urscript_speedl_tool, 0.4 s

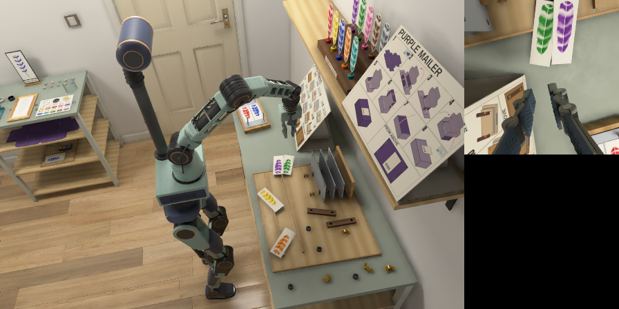R 126 1241 1248, -2 100 9, -99 0 -16, 24. Base. Camera 1399, -9 73 67, 99 12 0

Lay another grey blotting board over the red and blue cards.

speedl(in_tool([0.266, -0.077, -0.042, 0.01, 0.11, 0.05]), a=5)
rq_move(211)
set_base([0.000, 0.000, 0.000])
